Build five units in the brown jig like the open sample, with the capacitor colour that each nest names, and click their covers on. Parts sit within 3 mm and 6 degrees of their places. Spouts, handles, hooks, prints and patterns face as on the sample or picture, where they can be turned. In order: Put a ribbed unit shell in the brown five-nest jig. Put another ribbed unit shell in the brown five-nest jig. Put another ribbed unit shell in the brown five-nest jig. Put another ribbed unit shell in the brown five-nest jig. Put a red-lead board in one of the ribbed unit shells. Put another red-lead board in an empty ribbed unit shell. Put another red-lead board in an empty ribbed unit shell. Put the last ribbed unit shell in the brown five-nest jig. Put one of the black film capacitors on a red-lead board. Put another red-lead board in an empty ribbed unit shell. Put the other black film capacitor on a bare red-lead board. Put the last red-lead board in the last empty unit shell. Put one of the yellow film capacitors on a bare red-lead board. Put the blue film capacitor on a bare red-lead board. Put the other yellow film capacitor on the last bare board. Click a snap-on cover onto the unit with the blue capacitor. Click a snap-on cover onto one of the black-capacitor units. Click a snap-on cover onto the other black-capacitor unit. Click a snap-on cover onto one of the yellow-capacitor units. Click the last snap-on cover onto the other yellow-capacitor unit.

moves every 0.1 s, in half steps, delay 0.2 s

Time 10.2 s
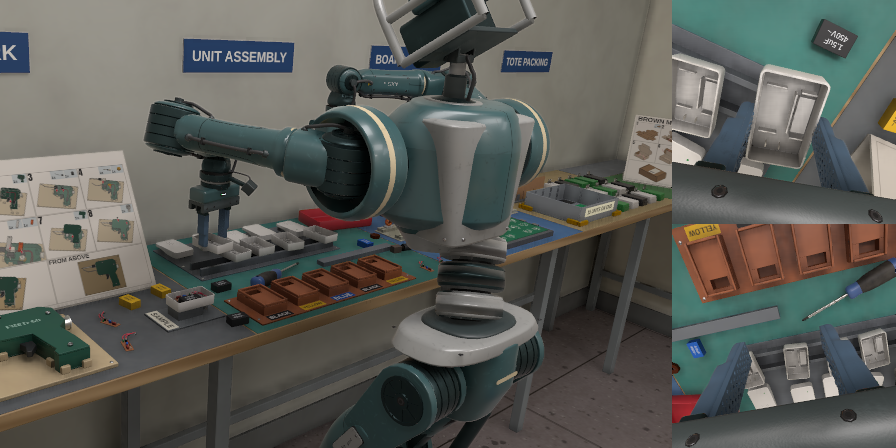C519 R504604634500600500428500431059e571550667 L443641611500600500442499418049e434563540

R421578526 L555502444500508500500e494484469
R420578528 L555500441499508498500e493492465
R420578528 L555502441499510498500e495498471
R421576526 L554504442500510500500
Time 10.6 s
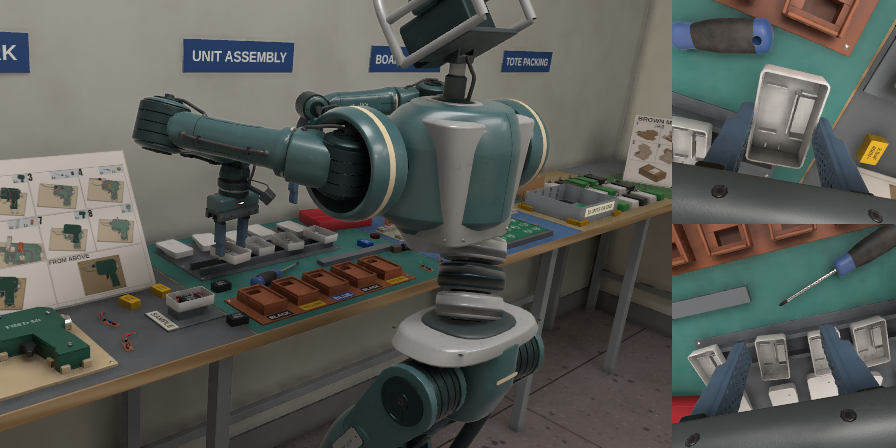C519 R488620640500600500428500431059e558558664 L455641599500600500437500422049e432561532

R429570523501498502500 L555510444500508500500
R438560521 L553514445499508498500
R451546516 L544516455499510498500
R464534513 L532516467500510500500
